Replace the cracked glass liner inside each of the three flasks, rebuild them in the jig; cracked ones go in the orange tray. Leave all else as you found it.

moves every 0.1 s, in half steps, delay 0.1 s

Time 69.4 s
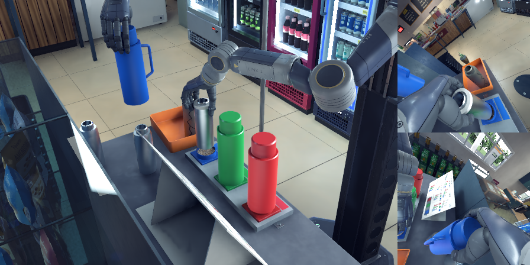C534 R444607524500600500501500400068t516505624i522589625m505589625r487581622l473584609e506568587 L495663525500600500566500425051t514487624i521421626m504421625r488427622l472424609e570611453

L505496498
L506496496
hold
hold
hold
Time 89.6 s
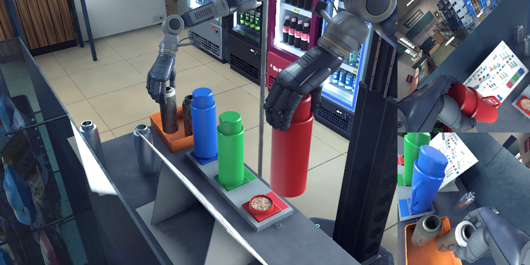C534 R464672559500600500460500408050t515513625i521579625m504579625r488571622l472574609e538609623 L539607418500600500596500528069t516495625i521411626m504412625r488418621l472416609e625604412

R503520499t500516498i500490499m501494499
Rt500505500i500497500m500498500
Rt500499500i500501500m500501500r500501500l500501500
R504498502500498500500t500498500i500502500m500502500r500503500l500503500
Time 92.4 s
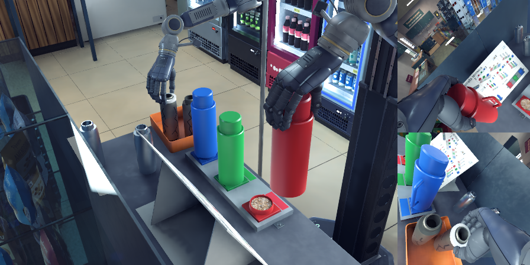C534 R464670560500600500461500408049t515513624i521578625m504578625r488571622l472573609e538608623 L539607418500600500596500528069t515495625i521411626m504412625r488418621l472416609e625604412

R492430476500508500500e477460506
R481438448500510500500e460464486
R473454421500510500500
R466464407500510500500
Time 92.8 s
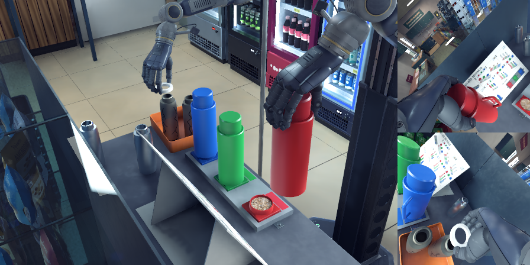C534 R462657554500600500455500411049t515513624i522578625m503577625r488571622l472573609e533601624 L540607418500600500596500528069t515495625i521411626m504412625r488418621l472416609e625604412

R465468406499512502500
R466470409499512502500e442472437
R466468411500512500500e447468433
R469468415499510502500e453472429
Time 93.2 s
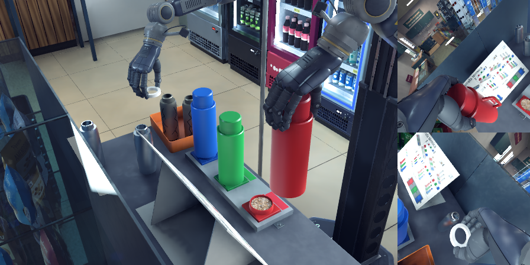C534 R453650533500600500448500415049t515513624i522578625m503577625r488571622l472573609e520596612 L539607417500600500596500528069t515495625i521411626m504412625r488418621l472416609e625604412

R474472422499508502500
R481480441500508500500
R488486462
R495492484499502502500t502515498i499491499m501494499
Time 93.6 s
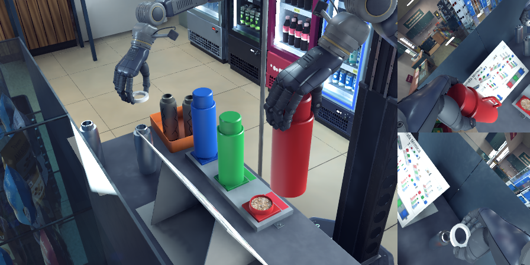C534 R447645516501600500442500419049t515513624i522578625m503577625r488571622l472573609e511590597 L540607417500600500596500528069t515495625i521411626m504412625r488418621l472416609e626604412

hold
hold
hold
hold
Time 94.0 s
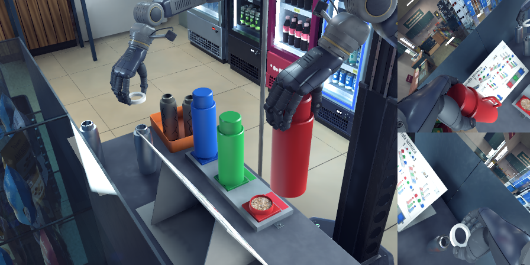C534 R446644513500600500441500419049t516513624i521578625m504578625r488571622l472573609e511590595 L540607418500600500596500528069t515495625i521411626m504412625r488418621l472416609e626604412

hold
R504500502
R503500504
hold
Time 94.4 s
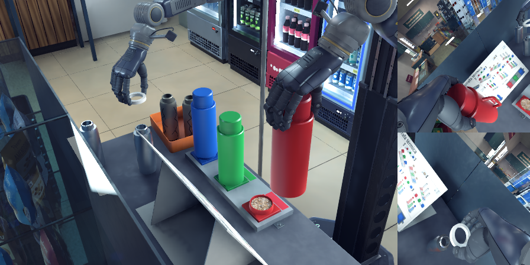C534 R446644514500600500441500419049t516513624i521578625m504578625r488571622l472573609e511590596 L540607417500600500596500528069t515495625i521411626m504412625r488418621l472416609e626604412

hold
hold
R504512502t500517498i499489499m500493499
R505530503t500520497i499488499m500492499
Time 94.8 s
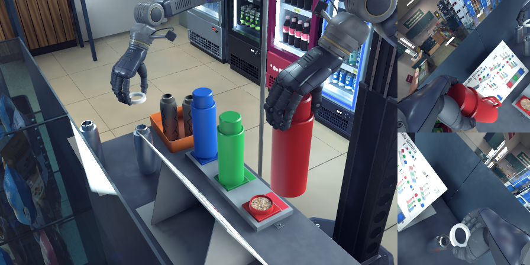C534 R446644514500600500441500419049t516513624i521578625m504578625r488571622l472573609e511590596 L540607418500600500596500528069t515495625i521411626m504412625r488418621l472416609e626604412

R505554503i499488498 Lt503475498
R504570502t501521497e505530485
R504574500i500488498m501492498
R504566502
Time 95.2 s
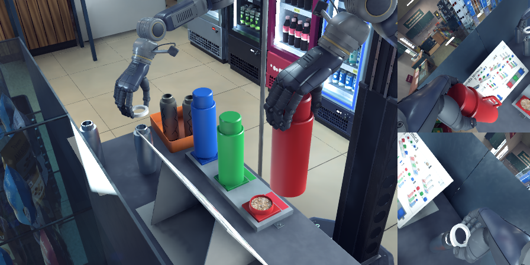C534 R446657514500600500441500419049t515513624i521578625m504577626r488571622l472573609e512595594 L540607417500600500596500528069t516495625i521411626m504412625r488418621l472416609e626604412

R504550502
R502532501 Lt500475498
R502522501
R504516502
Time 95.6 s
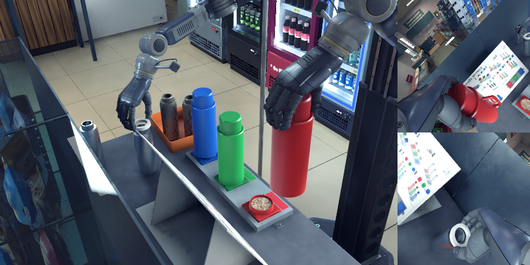C534 R446668514500600500441500419049t515513624i521578625m504577626r488571622l472573609e514601592 L540607417500600500596500528069t516495625i521411626m504412625r488418621l472416609e626604412

R504508502
hold
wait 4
R502496501 Lt499475498m501510499
hold
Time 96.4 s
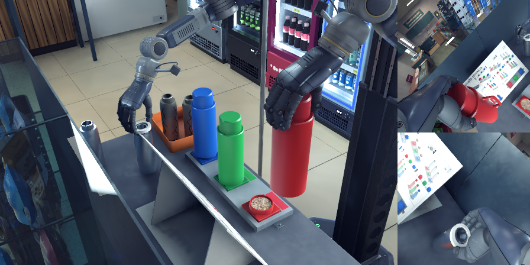C534 R447670514500600500441500419049t515513624i521578625m504577626r488571622l472573609e514603591 L540607417500600500596500528069t516495625i521411626m504412625r488418621l472416609e626604412

hold
hold
R503508504
R503516504t501516498i499491499m500494499
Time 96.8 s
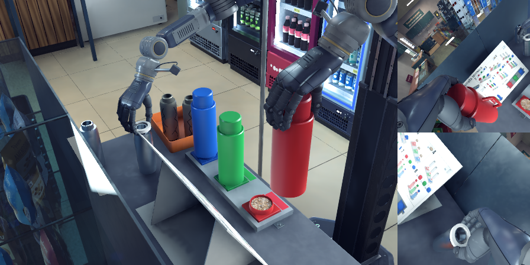C534 R447669514500600500441500419049t515513624i521578625m504577626r488571622l472573609e514603591 L540607417500600500596500528069t515495625i521411626m504412625r488418621l472416609e626604412

R504512502t500505500i500497500m500498500
R504504502500498500500t500499500i500501500m500501500r500501500l500501500
Rt500498500i500502500m500502500r500503500l500503500
R504500502t500497500i500503500m500503500r500504500l500504500
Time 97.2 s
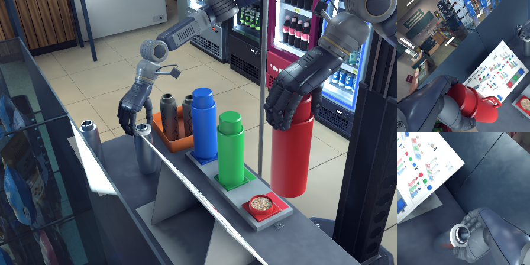C534 R446672514500600500442500419051t515512625i521579626m504578626r488571622l472573609e515604590 L540607417500600500596500528069t515495625i521411626m504412625r488418621l472416609e626604412

R504510502t500496500i500504500m500504500r500505500l500505500
R502522501t500507500i500495500m500494499r500495500l500495500
R502524501t500507500i500495500m500494499r500495500l500495500e498506486
R502522501
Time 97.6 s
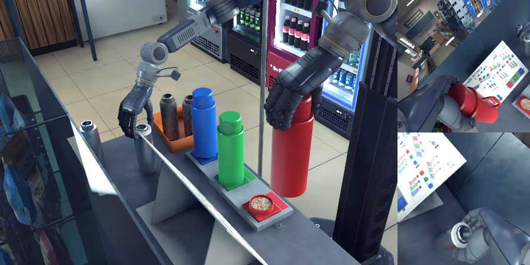C534 R447675514500600500442500419056t515510625i521582626m504580626r488575622l472577609e515605589 L540607418500600500596500528069t515495625i521411626m504412625r488418621l472416609e626604412

R504516504t500505500i500498500m500499500r500502500l500502500 Lt502475498
Rt501514498i499494499m500497499
R503506504t502522497i499490499m501495499
Rt502523496i499488498m501493498
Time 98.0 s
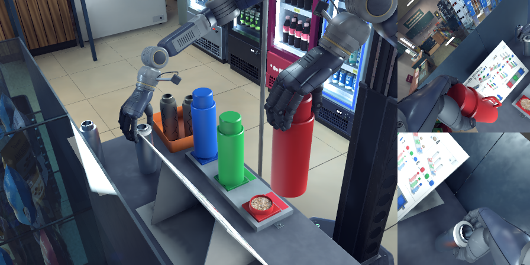C534 R446677514500600500442499419051t515513625i521580626m504578625r488572622l472574609e515606588 L540607417500600500596500528069t515495625i521411626m504412625r488418621l472416609e625604412

R504500502i500487498
R504486502
R504466502500496500500
R503432499500492500500
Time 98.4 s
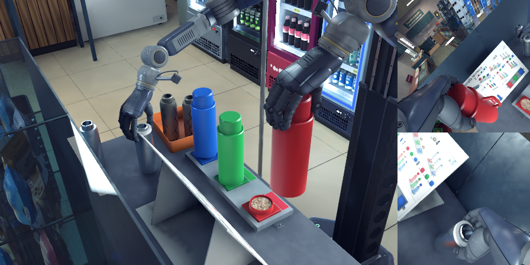C534 R447676514500600500442500418050t515514624i522580625m504578625r488573622l472574609e515606589 L539607417500600500596500528069t515495625i521411626m504412625r488418621l472416609e625604412

R504406500500490500500e485456517
R509394500500490500500e484450519
R513390496500488500500e486450515
R518390491500488500500e487450509
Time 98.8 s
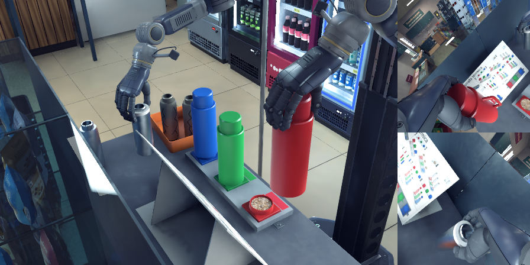C534 R447656514500600500448500414050t515514624i522580625m504578625r488573622l472574609e512598593 L540607418500600500596500528069t515495625i521411626m504412625r488418621l472416609e626604412

R524394488500488500500e488454505
R535400480500488500500e489454504
R550408472500488500500e489456499
R567426460500488500500e493466496
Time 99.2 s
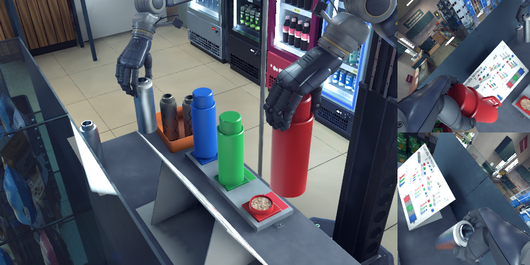C534 R453633510499600500457500410050t515514624i522580625m504578625r488573622l472575609e510587596 L539607417500600500596500528069t515495625i521411626m504412625r488418621l472416609e626604412

R581446451501488498500e495474493
R587458448501488498500e492476485
R588462446498490499500e493480483
R588464446498490499500e491476478
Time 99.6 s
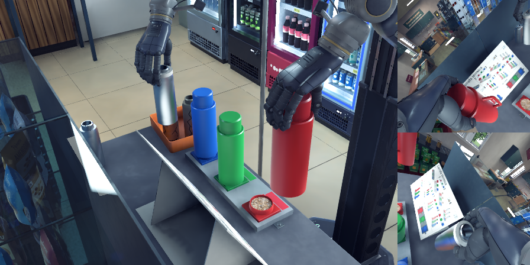C534 R471621499500600500465500406050t515514624i522580625m504578625r488573622l472575609e509580595 L540607417500600500596500528069t515495625i521411626m504412625r488418621l472416609e626604412

R590464447500488500500
R590464447500488500500
R590462447500488500500
R590464447500488500500e490474453
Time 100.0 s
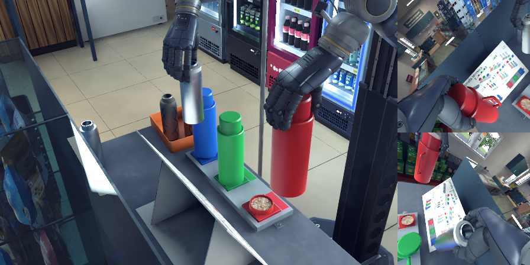C534 R490614486499600500473500404050t515514624i522580625m504578625r488573622l472575609e507575590 L540607417500600500596500528069t515495625i521411626m504412625r488418621l472416609e625604412

R587462448500488500500e493468447
R587462448498488499500e495472444
R590464447498488499500e498476438
R590468447500488500500e500476433
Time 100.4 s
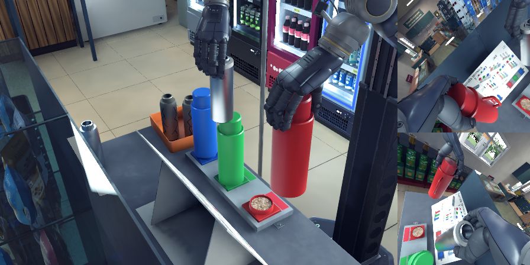C534 R510606474499600500482500402050t515514624i522580625m504578625r488573622l472575609e505568578 L540607417500600500596500528069t515495625i521411626m504412625r488418621l472416609e625604412

R586482449500488500500e504484430
R573524458498488499500e504504448
R555568472498488499500
R536594482500488500500
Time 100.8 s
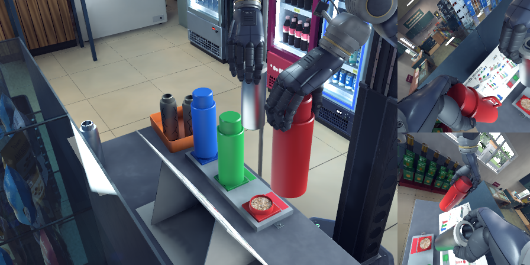C534 R527608463499600500492500400050t515514624i522580625m504578625r488573622l472575609e506565565 L540607417500600500596500528069t515495625i521411626m504412625r488418621l472416609e625604412

R521602490500488500500e503560481
R513606496498488499500e503556495
R512606499498488499500
R509606500500488500500
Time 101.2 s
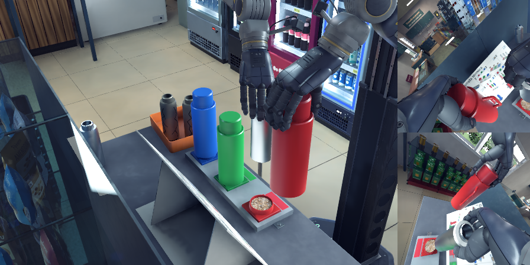C534 R531631460500600500501500400050t515514624i522580625m504578625r488573622l472575609e506577561 L539607417500600500596500528069t515495625i521411626m504412625r488418621l472416609e625604412

R507604499500490500500t503522496i499487498m500493499e512562495
R504600500500490500500e512552495
R504590502499490502500e513548496
R503568504497492501500e512536495
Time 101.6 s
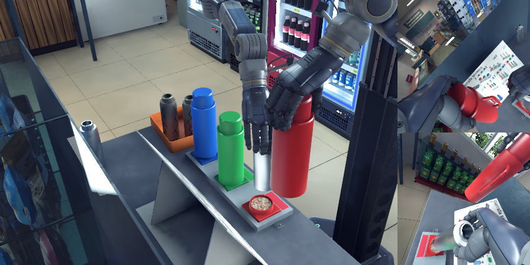C534 R533654459500600501509501400050t516514624i522580625m504578625r488573622l472575609e508590560 L540607417500600500596500528069t515495625i521411626m504412625r488418621l472416609e625604412

R502544505498494499500
R500520504
hold
hold
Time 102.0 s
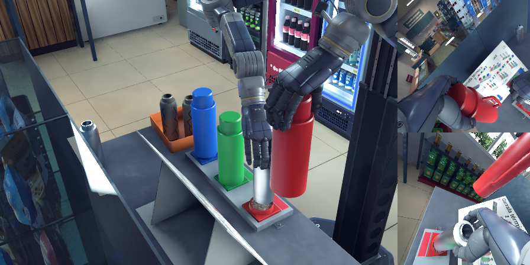C534 R532663459500600500513500401050t516514624i522580625m504578625r488573622l472575609e510596560 L540607417500600500596500528069t515495625i521411626m504412625r488418621l472416609e625604412

R499504502
R495512502t501521496
R495516502
R499514502
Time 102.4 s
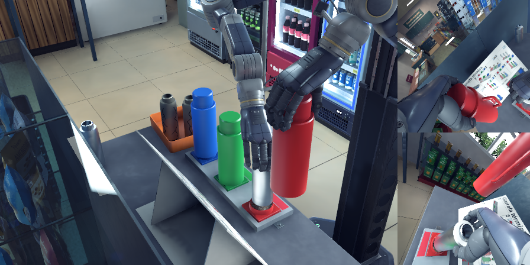C534 R532665459500600500513500401050t516514624i522580625m504578625r488573622l472575609e511597559 L540607417500600500596500528069t515495625i521411626m504412625r488418621l472416609e625604412

R503512504
R503512504
hold
R501500503
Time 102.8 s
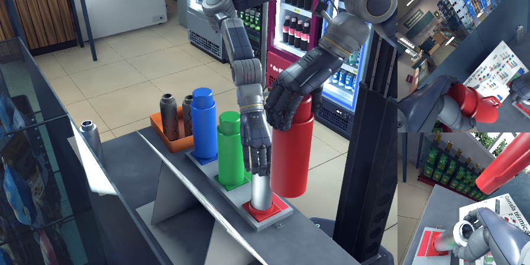C534 R532669459500600500513500401050t516514624i522580625m504578625r488573622l472575609e511599559 L540607417500600500596500528069t515495625i521411626m504412625r488418621l472416609e625604412

Rt500521496
hold
Rt500516498i499490499m500494499 Lt500476498
Rt500505500i500497500m500498500 Lt500478498i499514499m501509498
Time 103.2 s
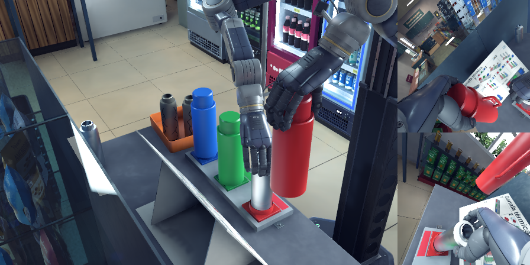C534 R531669459500600500513500401050t515514624i522580625m504578625r488573622l472575609e511599559 L540607417500600500596500528069t515495625i521411626m504412625r488418621l472416609e625604412

Rt501499500i500501500m500501500r500501500l500501500 Lt500479499
Rt501498500i500502500m500502500r500503500l500503500 Lt500480499i499513500m501508499
R501498503500498500500t501497500i500504500m500504500r500504500l500504500 Lt500480499i499512500
R501486503500492500500t500496500i500504500m500505500r500505500l500505500 Lt500481499
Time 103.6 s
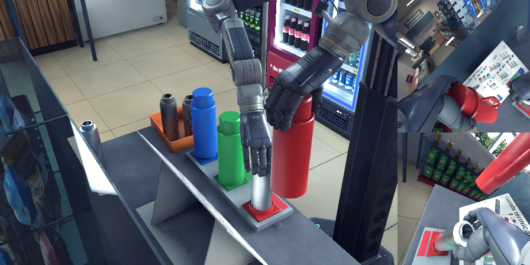C534 R531669459500600500513500401054t516511624i522582625m504580626r488575622l472576609e511599559 L540607417500600500596500528069t515495625i521411625m504412625r488418621l472416609e625604412

R503468504500486500500i500504500m500505500r500509500l500508500 Li499512500
R502446505500478500500t499490500i500511500m500511500r500517500l501513499
R501432507500472500500t499486500i500514500m500515500r500519500l501515497e488468501 Li499511500
R496422512500468500500i499510500r500514500e488466505 Lt501482499
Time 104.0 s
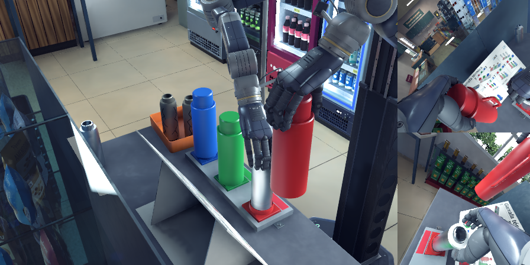C534 R531660459500600500526500404071t516504625i522591626m504589626r488589622l472589609e510596559 L540607417500600500596500528069t515495625i521411625m504412625r488418621l472416609e625604412

R492420521500466500500l500508497e491474509
R485430535500464500500t500499500e492480516
R476442548500464500500
R467462562500466500500
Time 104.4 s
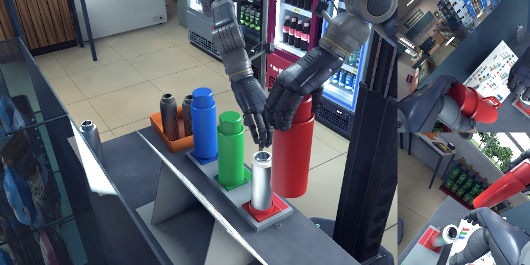C534 R529644464500600500551500414088t515495624i521598626m504599626r488598622l472599605e508590562 L540607417500600500596500528069t515495624i521411625m504412625r488418621l472416609e625604412

R464480571500466500500
R462490575500464500500e498502535
R460492574502464501500e498496530
R460492574502466501500e499496529
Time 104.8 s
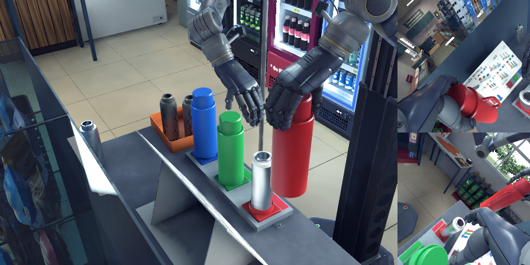C534 R520640479500600499572500431088t515495625i521598626m504599626r488598622l472599605e507590571 L540607417500600500596500528069t515495624i521411625m504412625r488418621l472416609e625604412

R462494575501466498500e499496524
R462494575501464498500e500496522
R462494575502464501500e498490517
R462492575502464501500e499490515
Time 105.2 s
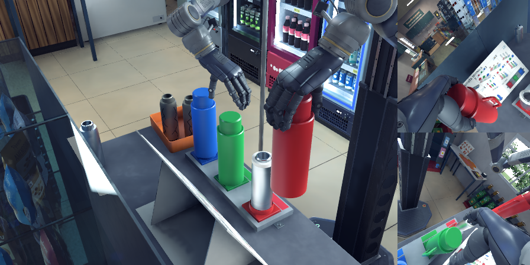C534 R512638495500600499588499452088t515495625i521598626m504599626r488598622l472599605e507589578 L540607417500600500596500528069t515495624i521411625m504412625r488418621l472416609e626604412

R463492573502466501500e499488515 L502496505
R461494572502466501500e498484513 L499498520
R461496572502464501500e499486511 L494500542
R463508573500464500500e500492509 L490500569
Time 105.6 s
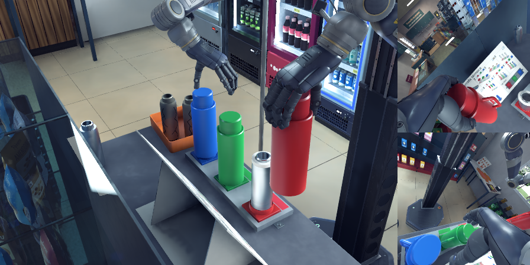C534 R503637511500600500597500478088t515495625i521598626m504599626r488598622l472599605e507586582 L539607420499600500596500528069t515495624i521411625m504412625r488418621l472416609e625604412

R466524568500464500500e500496504 L487500592
R475546550502466501500 L485502605
R486566531502466501500t500504500i500497500m500497500r500497500l500497501 L484502606
R495574513502466501500i500496500m500496500 L485500600500502500500e433484509
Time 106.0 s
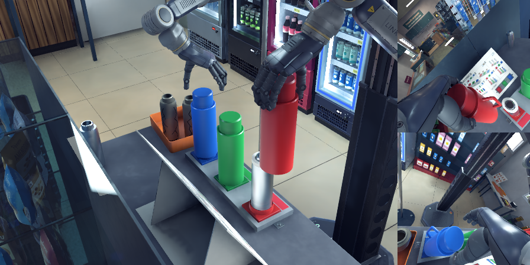C534 R496644524500600500600500504088t515496625i521598626m504599626r488598622l472599605e507586584 L536608440499600500596501528069t515495624i521411625m504412625r488418621l472416609e616603412

R501568503501470503500t500504500i500496500m500496500r500496500l500498501 L487500592e434482511
R503552499499476502500t500504500i500496500m500496500r500496500l500496502 L493502571e447484511
R504534500500484500500t500504500i500496500m500496500l500489503 L496500547e466480505
R504516500t500504500m500496500r500496500l500497501 L499498524e485484499
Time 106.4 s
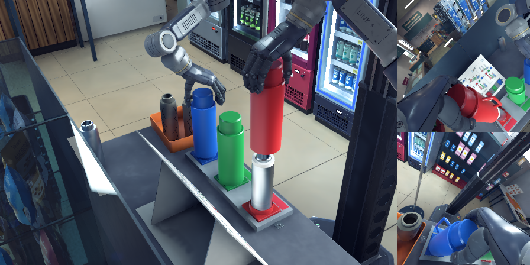C534 R495658525500600500597500525077t515501625i521592626m504594626r488593622l472594607e508591578 L533609458500600500596500528069t515495624i521411625m504412625r488418621l472416609e602600415

Rt500499500i500496500m500495500r500496500l500496501 L503498508
Ri500496500m500495500l500494500
Rm500495500r500496500
Ri500501500m500495500r500496500
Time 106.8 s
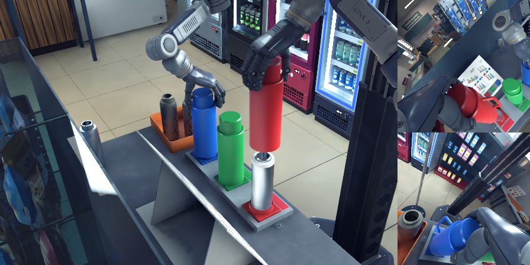C534 R495659525500600500596500527073t515500624i521588626m504588626r488589622l472585609e508592577 L533609460500600500596500527069t515495624i521411625m504412625r488418621l472416609e601598415

Rt500503500i501500500m500500499r500494500l500502500 Lt502482500m501507499
R502500501t500510501i500496500m500499500 L503498499
Rt500517500i500492500m500497499
R503500499t500518500i500491500m500494499 L503498499
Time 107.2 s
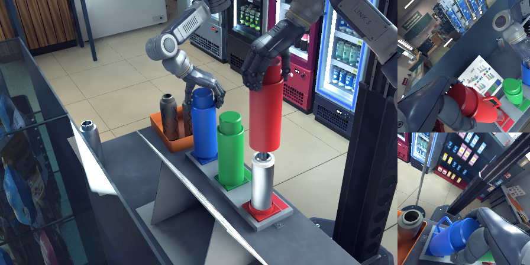C534 R495659525500600500596500526071t516502625i521588626m504588625r488583622l472585609e508592577 L533609460500600500596500527069t516496625i521411625m504412625r488418621l472416609e601598415

Ri500491500m500493499l500499500
Rt500517500i499490500r500499500
hold
L501504503500498500500
